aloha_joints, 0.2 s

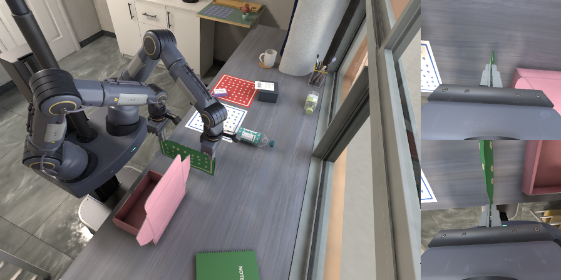R joints -39 44 19 98 -28 61 70, 321 111 150, 0 0 -100, 7 -100 0, 2. L joints -17 43 -6 77 -17 65 24, 549 124 150, 0 0 -100, 7 -100 0, 2. Torso joints 477. Base. Camera 781 -393 891, -28 60 -75, 89 46 4
[-0.300, 0.749, -0.108, 1.348, -0.295, 1.139, 0.420, 0.02, -0.677, 0.760, 0.332, 1.717, -0.495, 1.056, 1.214, 0.02, 0.477, 0.000, 0.000, 0.000]

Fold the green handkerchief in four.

[-0.276, 0.746, -0.105, 1.367, -0.289, 1.112, 0.401, 0.00, -0.682, 0.799, 0.342, 1.696, -0.519, 1.061, 1.240, 0.00, 0.477, 0.000, 0.000, 0.000]
